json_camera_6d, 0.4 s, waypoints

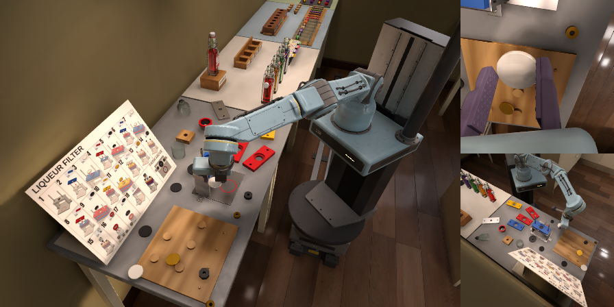R -26 75 908, -2 56 83, 100 3 0, 40. Base. Camera 1689, 1 -72 -69
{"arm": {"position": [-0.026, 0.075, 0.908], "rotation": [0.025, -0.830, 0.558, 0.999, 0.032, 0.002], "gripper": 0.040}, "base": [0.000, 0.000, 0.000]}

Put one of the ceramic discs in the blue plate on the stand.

{"arm": {"position": [0.003, 0.018, 0.904], "rotation": [0.065, -0.828, 0.558, 0.998, 0.056, -0.033], "gripper": 0.036}, "base": [0.000, 0.000, 0.001]}
